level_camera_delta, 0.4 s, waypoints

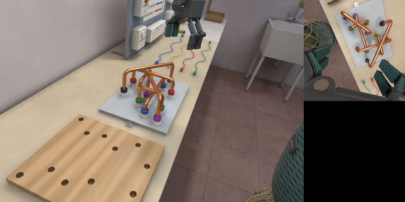R 133 232 698, 0 100 -1, -53 0 85, 112. Camera 479, 7 58 81, 99 -12 0

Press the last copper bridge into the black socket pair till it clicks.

done
